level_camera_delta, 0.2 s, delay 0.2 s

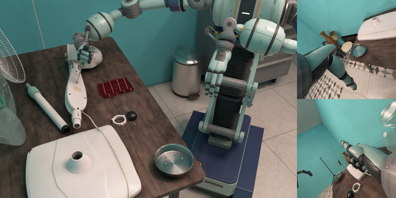R -228 749 1176, 82 17 -54, -48 -29 -83, 0, tips 68 94 80, 22 39 61, 5 38 58, -12 34 51. L 241 724 959, 0 100 0, 37 0 93, 96, tips 15 12 123, 21 -106 124, 4 -106 125, -13 -107 122. Camera 982, 0 64 77, 100 0 0

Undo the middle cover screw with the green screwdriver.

R511510513505480503500t496502500i500504497m500506495r499505495 L499501500500500500500
